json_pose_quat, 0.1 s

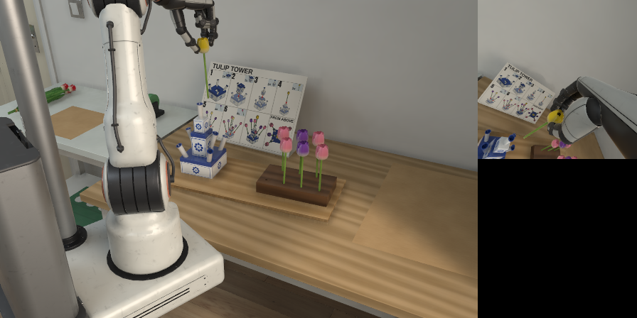R 521 461 460, 27 -9 -96, 95 16 26, 25, tips 21 42 176, 34 87 177, 9 89 178, -15 61 80, -31 59 72. Base. Camera -253 -751 850, 52 70 -49, 79 -61 -2
{"arm": {"position": [0.521, 0.461, 0.460], "rotation": [0.134, 0.645, 0.751, 0.057], "gripper": 0.025, "thumb": [0.021, 0.042, 0.176], "index": [0.034, 0.087, 0.177], "middle": [0.009, 0.089, 0.178], "ring": [-0.015, 0.061, 0.080], "little": [-0.031, 0.059, 0.072]}, "base": [0.000, 0.000, 0.000]}

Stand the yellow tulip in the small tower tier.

{"arm": {"position": [0.515, 0.484, 0.463], "rotation": [0.124, 0.639, 0.757, 0.058], "gripper": 0.010, "thumb": [0.022, 0.055, 0.173], "index": [0.033, 0.082, 0.177], "middle": [0.009, 0.082, 0.176], "ring": [-0.015, 0.061, 0.079]}}
